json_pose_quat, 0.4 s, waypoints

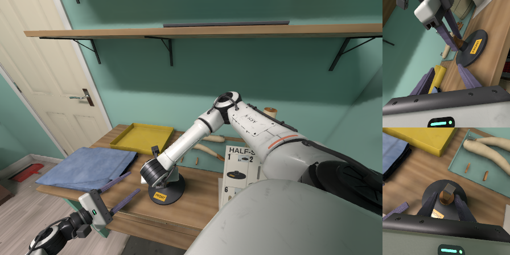R 471 -254 70, 40 -35 -85, -66 -76 0, 56. L 549 -133 85, 16 -98 -15, -61 2 -79, 75. Base. Head -47 33. Camera 131 -65 595, 57 -61 -55, -73 -68 0
{"right": {"position": [0.471, -0.254, 0.070], "rotation": [0.095, 0.900, -0.337, 0.259], "gripper": 0.056}, "left": {"position": [0.549, -0.133, 0.085], "rotation": [0.156, 0.298, -0.697, 0.633], "gripper": 0.075}, "base": [0.000, 0.000, 0.000], "head": [-0.819, 0.581]}

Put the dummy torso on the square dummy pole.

{"right": {"position": [0.467, -0.250, 0.081], "rotation": [0.094, 0.900, -0.337, 0.258]}, "left": {"position": [0.548, -0.133, 0.085]}}
